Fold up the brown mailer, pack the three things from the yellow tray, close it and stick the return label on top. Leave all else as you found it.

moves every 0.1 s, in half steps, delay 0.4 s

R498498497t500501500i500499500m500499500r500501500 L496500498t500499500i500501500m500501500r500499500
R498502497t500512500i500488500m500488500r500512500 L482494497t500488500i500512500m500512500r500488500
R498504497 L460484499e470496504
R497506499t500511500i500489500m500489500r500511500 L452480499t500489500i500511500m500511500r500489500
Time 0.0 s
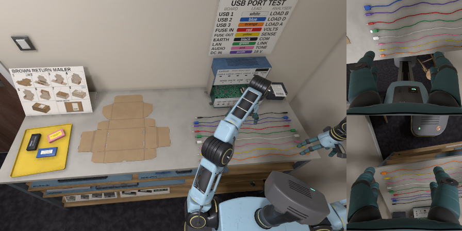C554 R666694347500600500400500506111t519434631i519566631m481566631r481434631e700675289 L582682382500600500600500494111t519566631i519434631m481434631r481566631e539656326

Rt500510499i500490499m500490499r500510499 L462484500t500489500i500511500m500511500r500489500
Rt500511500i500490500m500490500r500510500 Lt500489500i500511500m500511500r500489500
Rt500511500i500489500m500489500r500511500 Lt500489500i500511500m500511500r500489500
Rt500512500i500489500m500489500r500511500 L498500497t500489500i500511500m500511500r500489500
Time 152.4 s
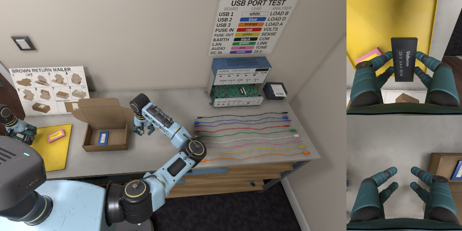C554 R463710381500600500400500492026t519479631i519521631m481521631r481479631e518669329 L303727381500600500401500488040t519528631i519471631m481472631r481528631e296649308

L707496509499506498500
L703496509
L695498512501504497500e597498586
L689498513e610498583
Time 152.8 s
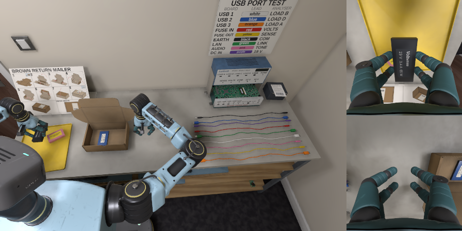C554 R463710381500600500400500492026t519479631i519521631m481521631r481479631e518669329 L328719382499600500400499491040t519528631i519471631m481472631r481528631e301645315

L685500515
L683502515
L681502516
L682500517e651518551
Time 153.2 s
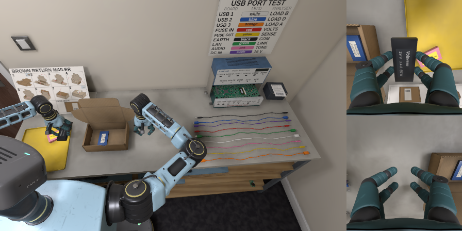C554 R463710381500600500400500492026t519479631i519521631m481521631r481479631e518669329 L356719384499600499400499493040t519528631i519471631m481472631r481528631e311645325

L676504516502500499500e660520538
L651526513
L616556506
L570584504
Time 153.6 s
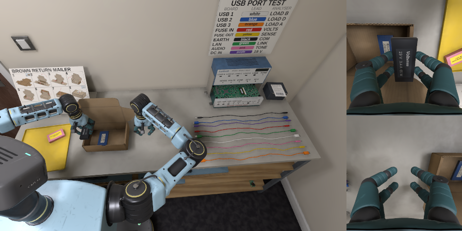C554 R463711381500600500400500492026t519479631i519521631m481521631r481479631e518669329 L385719387499600499400499494040t519528631i519471631m481472631r481528631e330646336

L533600501
L509594499
L499580498
L498562497
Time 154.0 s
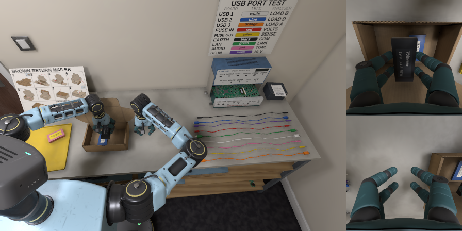C554 R464711381500600500400500492026t519479631i519521631m481521631r481479631e518668329 L412725389499600499400499494040t519528631i519471631m481472631r481528631e357652341

L496546498
L498528497
hold
hold
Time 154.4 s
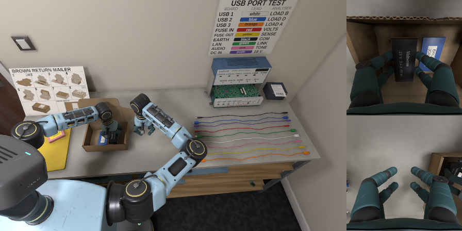C554 R463711381500600500400500492026t519479631i519521631m481521631r481479631e518668329 L414739390500600499400500494040t519528631i519471631m481472631r481528631e362661339

hold
L496500498t500491498i500516496m500515496r500484496
Lt500497499i500505499m500505499r500495499
Lt500501500i500499500m500499500r500501500
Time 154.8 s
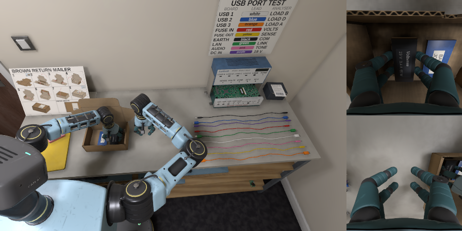C554 R464711381500600500400500492026t519479631i519521631m481521631r481479631e518668329 L414744389500600500400500494040t519528631i519472631m481472631r481528631e363663339

Lt500503500i500497500m500497500r500503500
Lt500504500i500496500m500496500r500504500
hold
L499498498r500503500
Lm500498500
Lt500501500i500499500
hold
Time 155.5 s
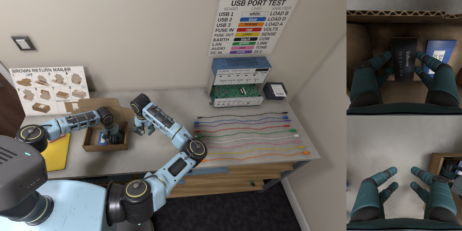C554 R464711381500600500400500492026t519479631i519521631m481521631r481479631e518668329 L414744389500600500400500494047t519532630i519468631m481468631r481532631e362663339

L498494497t500501501
L498470497e496478505
L498438497
L498400497
L489378497
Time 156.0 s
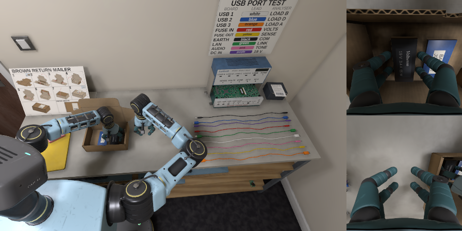C554 R464711381500600500400500492026t519479631i519521631m481521631r481479631e518668329 L414744390500600500400500494050t519533630i519467631m481466631r481534631e363663339

L446384493
Re497502502 L394408488e389438495
L340442481e354452484
L308468477e337464464
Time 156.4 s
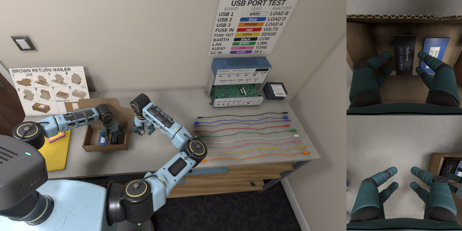C554 R464711381500600500400500492026t519479631i519521631m481521631r481479631e518669329 L415737390500600500400500494051t519534631i519466631m481466631r481534631e360658340

L289486474e335478446
L287492474e345486431
L288496475497508502500e365492426
L295502483497522502500e384502421
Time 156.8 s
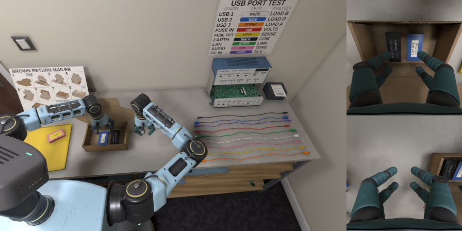C554 R464711381500600500400500492026t519479631i519521631m481521631r481479631e518669329 L399721388500600501400500494051t519534631i519466631m481466631r481534631e338646338

L317512500498556501500e417512438
L342524517498588501500e449520459
L366532531499616503500e477526481
L382536537499626503500e497526495
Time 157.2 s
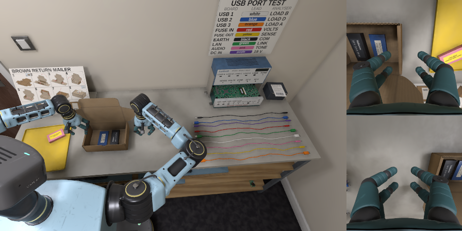C554 R463710381500600500400500492026t519479631i519521631m481521631r481479631e518669329 L366719385500600501400500496051t519534631i519466631m481466631r481534631e314645327

L402534535499616503500e502524503
L421528528501598502500e507522507
L448516518501564502500
L472508508501536502500
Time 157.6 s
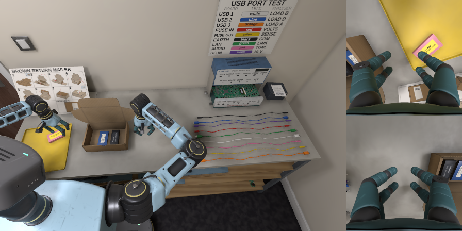C554 R463710381500600500400500492026t519479631i519521631m481521631r481479631e518668329 L341723388501600500409501541051t519534631i519466631m481466631r481534631e307648322

L488502500
hold
hold
hold
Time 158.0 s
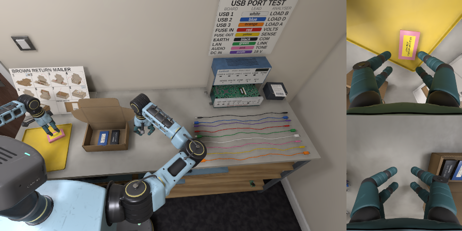C554 R463711381500600500400500492026t519479631i519521631m481521631r481479631e518669329 L330727393501600499438501579051t519534631i519466631m481466631r481534631e308650322

L498516497t500508500i500492500m500492500r500508500
L496534498
L493550497
L493554497m500497500
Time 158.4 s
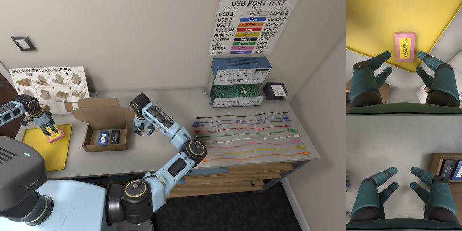C554 R463710381500600500400500492026t519479631i519521631m481521631r481479631e518669329 L328727393500600499443501582051t519534631i519466631m481466631r481534631e308650322

L492556495
L494556494
L492554495
L495552496
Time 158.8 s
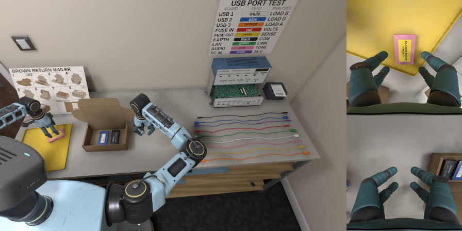C554 R463710381500600500400500492026t519479631i519521631m481521631r481479631e518669329 L327732393500600499443501582066t519541631i519459631m481459631r481541631e309652323

L496536498503498501500
hold
hold
hold
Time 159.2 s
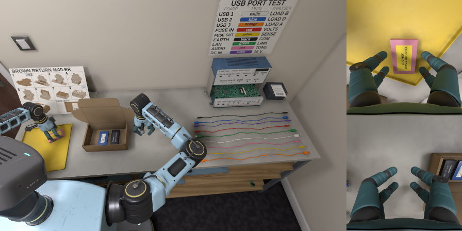C554 R463710381500600500400500492026t519479631i519521631m481521631r481479631e518669329 L326741393500600499443501582067t519542631i519459631m481459631r481541631e310657324

L500500496500500500500
hold
Lt500496500i500505500m500505500r500495500
hold
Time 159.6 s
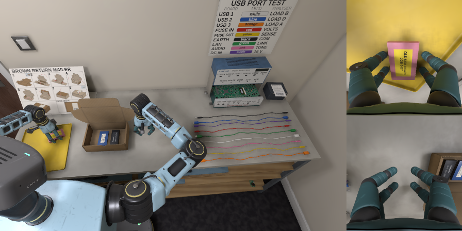C554 R463710381500600500400500492026t519479631i519521631m481521631r481479631e518669329 L326745393500600500443500582067t519542631i519459631m481459631r481541631e311659324

Lt500496500i500505500m500505500r500495500
Lt500495500i500505500m500505500r500495500
Lt500495500i500505500m500505500r500495500
Lt500495500i500505500m500505500r500495500
Lt500499500i500501500m500501500r500499500
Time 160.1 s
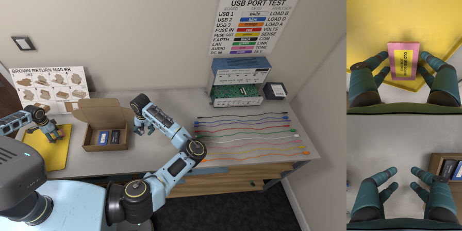C554 R463710381500600500400500492026t519479631i519521631m481521631r481479631e518669329 L326745393500600500443500582061t519539631i519461631m481461631r481539631e311659324

Lt500495499i500508499m500508499r500492499
Lt500490498i500516497m500516497r500484497
Lt500486497i500522495m500522495r500478495
hold
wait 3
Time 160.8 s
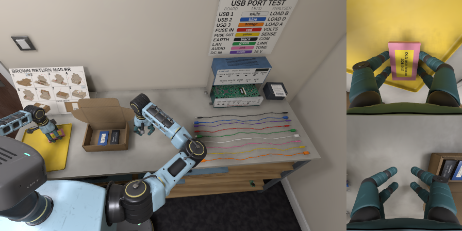C554 R463710381500600500400500492026t519479631i519521631m481521631r481479631e518669329 L326745393500600500443500582051t519533631i519466631m481466631r481533631e311659324

L502490499
L502476499
L499456498e494474499
L501436497
L501426497
L501426497
L501442497
L501464497
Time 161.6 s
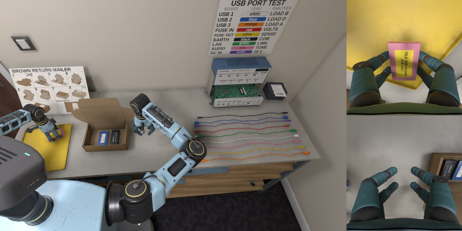C554 R463710381500600500400500492026t519479631i519521631m481521631r481479631e518669329 L326743393500600500443500582050t519533631i519466631m481466631r481533631e310658323

hold
hold
hold
hold
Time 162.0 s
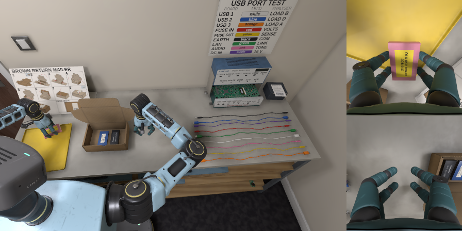C554 R463710381500600500400500492026t519479631i519521631m481521631r481479631e518669329 L326732393500600500443500582050t519533631i519466631m481466631r481533631e307652322

L514474492500484500500
L531452486500464500500
L559436478500434500500
L582438469500406500500e501462497
L602454463500386500500
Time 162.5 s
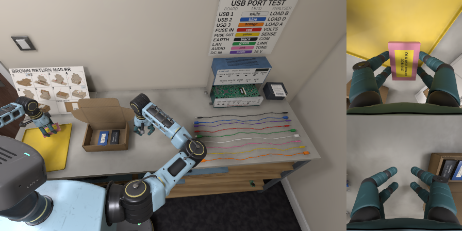C554 R463710381500600500400500492026t519479631i519521631m481521631r481479631e518669329 L326730393500600500443500582050t519533631i519466631m481466631r481533631e307652322

L614474460499378498500
L633490468499390498500
L651498478499412498500
L666502494499444498500e582498565
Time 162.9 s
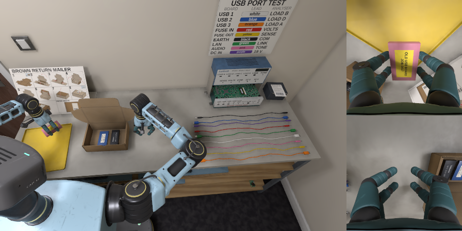C554 R463710381500600500400500492026t519479631i519521631m481521631r481479631e518669329 L333722390500600500422500562050t519533631i519466631m481466631r481533631e306648320

L675502505e602498571
L678502515
L674506515
L652526515
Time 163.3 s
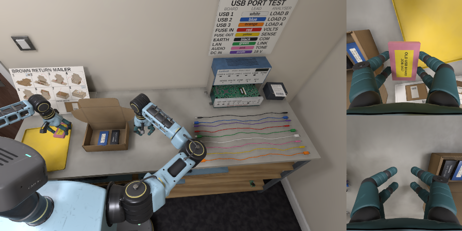C554 R463710381500600500400500492026t519479631i519521631m481521631r481479631e518670329 L356719385499600500400499502050t519533631i519466631m481466631r481533631e313645327

L621550510
L576580505e580548524
L538596500
L511594498
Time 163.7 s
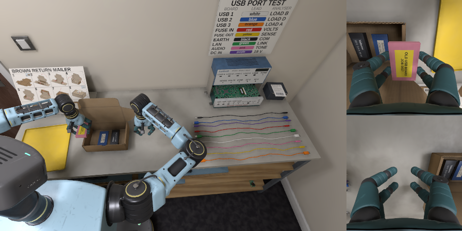C554 R463711381500600500400500492026t519479631i519521631m481521631r481479631e518669329 L383720388499600499400499493050t519533631i519466631m481466631r481533631e332646337

L499580498
L496562498
L496546498
L496528498
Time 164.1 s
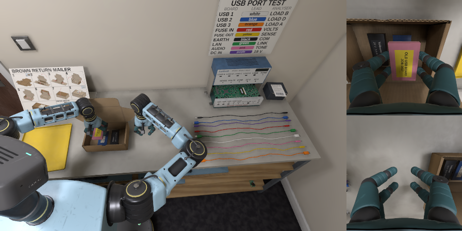C554 R464711381500600500400500492026t519479631i519521631m481521631r481479631e518669329 L396732389499600499400499493050t519533631i519466631m481466631r481533631e343654339

hold
hold
hold
R486472504504484500500t500493500i500507500m500507500r500493500 L499500498t500494499i500511498m500511498r500490498
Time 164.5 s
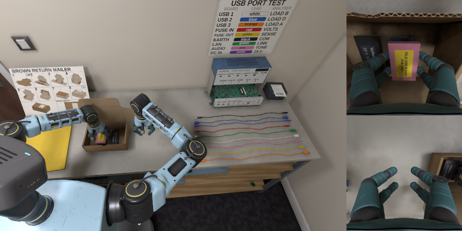C554 R463711381500600500400500492026t519479631i519521631m481521631r481479631e518669329 L396741389500600499400500494050t519533631i519466631m481466631r481533631e344658339

R473442510507464500500 Lt500501500i500501500m500501500r500501500
R452400518514436501500e474462535 Lt500502500i500498500m500498500r500502500
R436370525517414501500e464432548 L499496498t500504500i500496500m500496500r500504500
R419346533523396503500e454406554 L496470498t500505500i500494500m500494500r500505500
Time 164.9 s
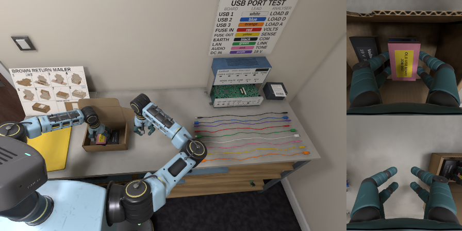C554 R463710381500600500400500492026t519479631i519521631m481521631r481479631e518669329 L396743389500600500400500494050t519533631i519466631m481466631r481533631e344659339

R404340543524384501500e437406558 L498438497t500505500i500494500m500494500r500505500
R381368554527378502500 L498398497t500503500i500497500m500497500r500503500e482440502
R361404564527376502500 L490378495501500497500
R351442571525382503500 L455396488499500484500
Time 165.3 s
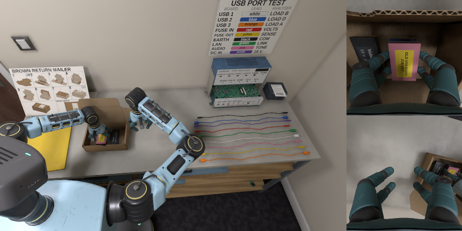C554 R456695385498600507409501458039t519472631i519527631m481528631r481472631e513660336 L396743389500600500400500494056t519536631i519464631m481464631r481536631e344659339

R354464571525392503500 L411434477502500468500
R373478561523412503500 L374474467502500454500
R400486547518432503500 L358500460502500450500
R437492527513458502500 L371510462501500452500e360528403
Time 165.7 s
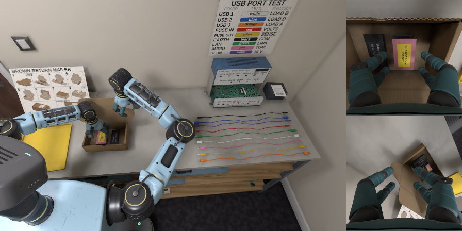C554 R438675394489598516454509412040t519472631i519528631m481528631r481472631e498649345 L396728388501600501400501494064t519540631i519460631m481460631r481540631e338649339

R470496512508478502500 L394512469502500461500
L436508480501500476500
L468504489
L491500496500500496500
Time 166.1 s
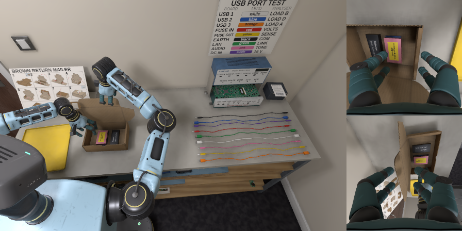C554 R420671404481596518497517402040t519472631i519528631m481528631r481472631e486647349 L381723385520598502402520494064t519540631i519460631m481460631r481540631e318650330

hold
hold
hold
hold
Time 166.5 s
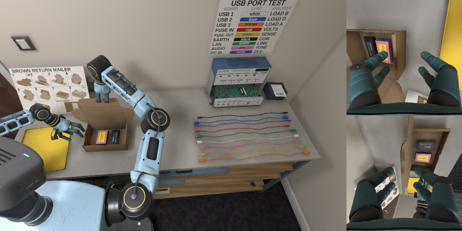C554 R415671405478596519506521402040t519472631i519528631m481528631r481472631e482647349 L368724381537593503407537494064t519540631i519460631m481460631r481540631e305653319

hold
R505498497
hold
hold
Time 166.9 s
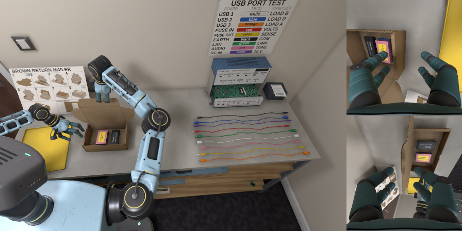C554 R416671405478596519506521402040t519472631i519528631m481528631r481472631e482647349 L367724381537593502407538494064t519540631i519460631m481460631r481540631e304653319

hold
hold
R501506497t500505500i500495500m500495500r500505500 L504518495
R498514497 L506538494
R496530500t500505500i500495500m500495500r500505500 L506548494
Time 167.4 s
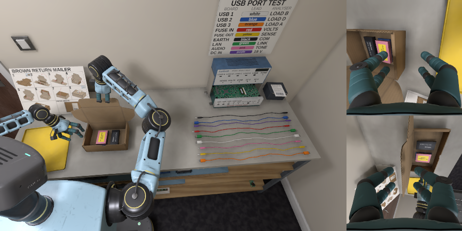C554 R416671405478596519506521402040t519472631i519528631m481528631r481472631e483647349 L367724381537593502407537494064t519540631i519460631m481460631r481540631e305653319

R490542504t500505500i500495500m500495500r500505500 L502542496
R490550506t500505500i500495500m500495500r500505500 L502528496
R490550506t500505500i500495500m500495500r500505500
R491542505t500505500i500495500m500495500r500505500
R495530503t500505500i500495500m500495500r500505500
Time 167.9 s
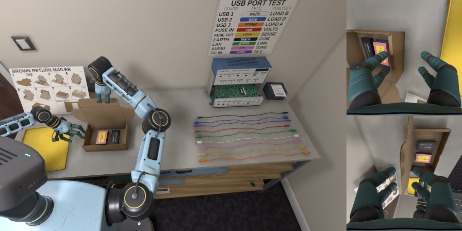C554 R416673405478596519506521402031t519476631i519524631m481524631r481476631e483648349 L368729381537593502407537494064t519540631i519460631m481460631r481540631e305655319

R497518499503500501500t500505500i500495500m500495500r500505500
R501508497507500500500t500505500i500495500m500495500r500505500 L502500499
R501502494513500502500t500505500i500495500m500495500r500505500e518504496
R504500491520500502500t500505500i500495500m500495500r500505500
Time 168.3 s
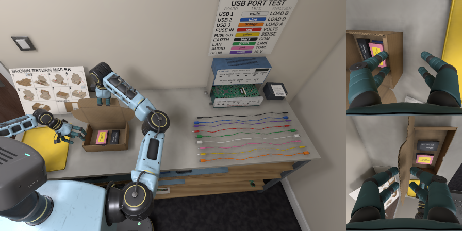C554 R414681407478596519506521402018t519483631i519517631m481518631r481482631e482652349 L368732381538593502408538494064t519540631i519460631m481460631r481540631e305657319

R503500486530500503500t500505500i500495500m500495500r500505500
R504504479540500504500t500505500i500495500m500495500r500505500 Li500501501
R505506474556500503500t500505500i500497500m500495500r500501500
R504512465569500505500t500501500i500498499m500499500r500502499
